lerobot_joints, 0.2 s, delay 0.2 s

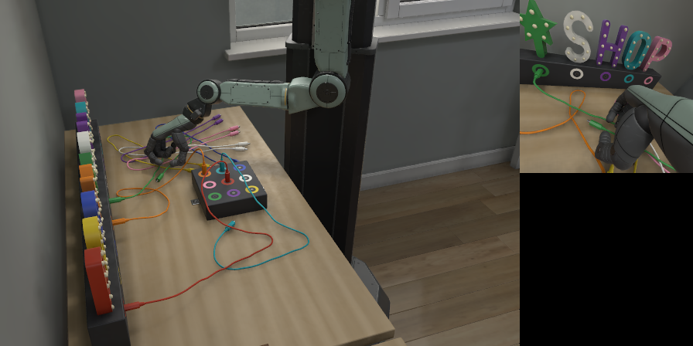R joints 90 -9 97 22 -52 -4, 183 -427 32, 34 2 -94, 5 -100 0, 10, tips 22 35 129, 23 77 130, 8 52 90, -13 48 79. Torso joints 768. Base. Camera 1377 190 840, -81 -22 -53, -26 97 -1
{"j1.pos": 89.9, "j2.pos": -9.4, "j3.pos": 96.7, "j4.pos": 22.4, "j5.pos": -51.6, "j6.pos": -4.3, "grip.pos": 9, "thumb_x.pos": 22.0, "thumb_y.pos": 35.5, "thumb_z.pos": 129.0, "index_x.pos": 23.4, "index_y.pos": 77.1, "index_z.pos": 130.3, "middle_x.pos": 8.3, "middle_y.pos": 52.3, "middle_z.pos": 89.7, "ring_x.pos": -13.3, "ring_y.pos": 48.1, "ring_z.pos": 79.4, "t1.pos": 768.0, "forward.pos": 0.0, "left.pos": 0.0, "turn_left.pos": 0.0}

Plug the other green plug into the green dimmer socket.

{"j1.pos": 89.0, "j2.pos": -9.1, "j3.pos": 96.0, "j4.pos": 21.7, "j5.pos": -50.9, "j6.pos": -3.3, "grip.pos": 9, "thumb_x.pos": 21.9, "thumb_y.pos": 35.6, "thumb_z.pos": 129.0, "index_x.pos": 23.5, "index_y.pos": 77.2, "index_z.pos": 130.0, "middle_x.pos": 8.3, "middle_y.pos": 52.4, "middle_z.pos": 89.8, "ring_x.pos": -13.4, "ring_y.pos": 48.2, "ring_z.pos": 79.8, "t1.pos": 767.9, "forward.pos": 0.0, "left.pos": 0.0, "turn_left.pos": 0.0}
